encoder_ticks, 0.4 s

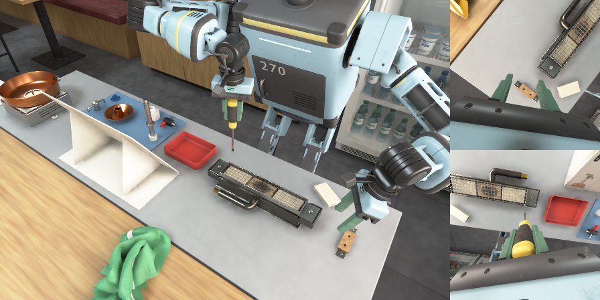R joints 130 23 -97 121 103 -81 -106, 355 -49 237, -1 1 -100, 37 -93 -1, 29. L joints 50 61 -19 112 -99 91 -31, 458 344 153, 16 -34 -93, -90 -44 1, 51. Torso joints 439. Base. Camera 1006 387 802, -60 -43 -67, -57 82 -1
3523,2314,943,3427,3225,1121,841,29,2614,2738,1837,3323,926,3082,1690,51,439,0,0,2048

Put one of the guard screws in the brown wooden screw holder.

3555,2379,965,3461,3244,1102,869,0,2647,2711,1766,3372,865,3127,1685,36,439,0,0,2048
